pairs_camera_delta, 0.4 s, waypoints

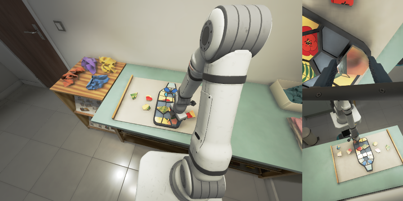R 155 124 769, 0 62 79, 39 73 -57, 60. Base. Camera 739, 0 -62 -79

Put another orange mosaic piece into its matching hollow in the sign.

position x=-2 y=+7 z=+9 rotation rx=-0.2 ry=+0.3 rz=+0.4 grip=-16 | base forward=+0 left=+0 turn_left=+0.0
